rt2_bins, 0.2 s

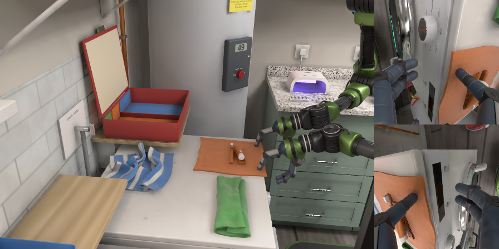R 388 -87 -6, 53 0 -85, -85 0 -53, 62, tips 0 -41 145, 12 39 146, -12 39 146. L 386 85 -5, 53 -1 -85, 85 0 53, 63, tips 0 41 145, 12 -39 146, -12 -39 147. Base. Camera 557 1081 628, 11 -90 -42, -99 -13 1

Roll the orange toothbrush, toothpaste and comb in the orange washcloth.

0 129 127 130 128 126 130 140 128 127 128 128 128 128 128 128 128 130 128 130 130 126 129 140 128 129 129 128 128 128 128 128 129 128 128 128
